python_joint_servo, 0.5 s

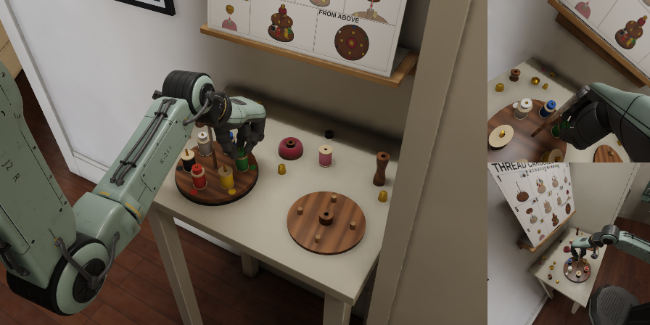R joints -22 -6 108 -9 -67 15, 515 160 82, 0 0 -100, 99 13 0, 12, tips 19 40 148, 31 72 150, 8 71 149, -13 51 67. Torso joints 787. Camera 41 -454 800, 44 56 -70, 73 -67 -8
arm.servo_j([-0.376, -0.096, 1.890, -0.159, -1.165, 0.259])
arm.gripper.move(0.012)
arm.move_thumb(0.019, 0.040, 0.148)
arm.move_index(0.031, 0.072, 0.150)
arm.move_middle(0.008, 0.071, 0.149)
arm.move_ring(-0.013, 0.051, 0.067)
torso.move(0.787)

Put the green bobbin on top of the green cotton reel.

arm.servo_j([-0.376, -0.097, 1.887, -0.159, -1.161, 0.259])
arm.gripper.move(0.021)
arm.move_thumb(0.019, 0.035, 0.148)
arm.move_index(0.031, 0.077, 0.150)
arm.move_middle(0.008, 0.077, 0.150)
arm.move_ring(-0.013, 0.050, 0.068)
